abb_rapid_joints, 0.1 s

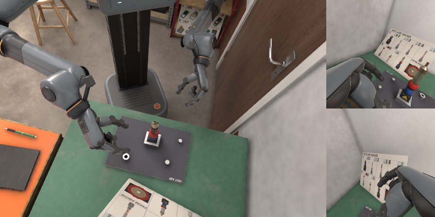R joints 2 66 -21 129 37 -33 92, 554 -181 265, 23 76 -61, 96 -29 0, 39, tips 16 8 123, 27 84 125, 6 43 75, -13 40 66. L joints -18 43 -36 135 -5 -35 96, 433 81 167, 24 -75 -61, -95 -30 0, 28, tips 17 -16 123, 26 -76 125, 6 -44 74, -13 -40 66. Torso joints 696. Camera 744 -187 864, -37 22 -90, 33 94 10
T_ROB_R: MoveAbsJ [1.6,66.5,-20.8,129.1,36.6,-33.3,92.0], vmax, fine, tool0;
T_ROB_R: g_MoveTo 38.8;
T_ROB_R: Set_thumb [16.3,8.4,123.3];
T_ROB_R: Set_index [26.9,83.8,125.0];
T_ROB_R: Set_middle [5.6,43.5,74.9];
T_ROB_R: Set_ring [-13.1,40.3,66.3];
T_ROB_L: MoveAbsJ [-18.4,43.2,-35.7,134.6,-5.5,-35.3,95.9], vmax, fine, tool0;
T_ROB_L: g_MoveTo 28.0;
T_ROB_L: Set_thumb [16.6,-15.7,123.4];
T_ROB_L: Set_index [26.2,-76.4,125.4];
T_ROB_L: Set_middle [5.6,-44.0,74.4];
T_ROB_L: Set_ring [-13.1,-39.9,66.4];
Set_torso [695.5];

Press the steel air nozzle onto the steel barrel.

Stop;
